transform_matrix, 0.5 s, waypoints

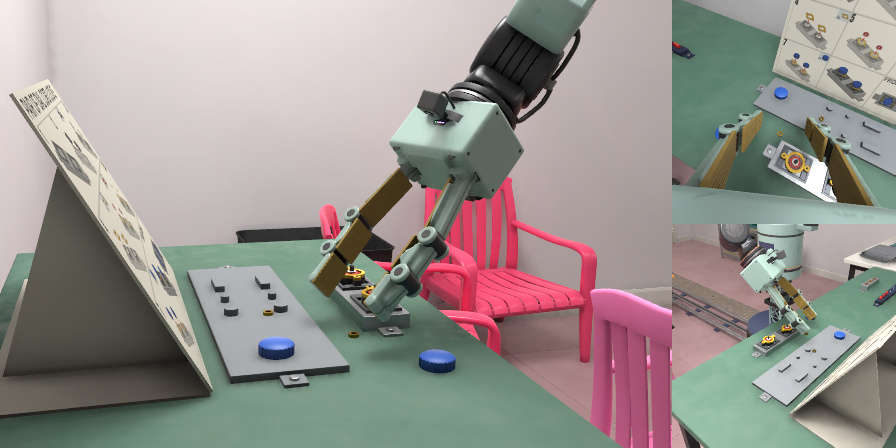R 689 701 58, -25 66 -71, 93 36 1, 86. Camera -75 957 293, 94 -28 -21, -29 -96 2
matrix: -0.266 0.932 -0.247 0.689 0.658 0.363 0.660 0.701 0.705 0.013 -0.709 0.058; gripper: 0.086

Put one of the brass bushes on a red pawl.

matrix: -0.265 0.928 -0.263 0.685 0.657 0.373 0.655 0.701 0.705 0.001 -0.709 0.045; gripper: 0.024
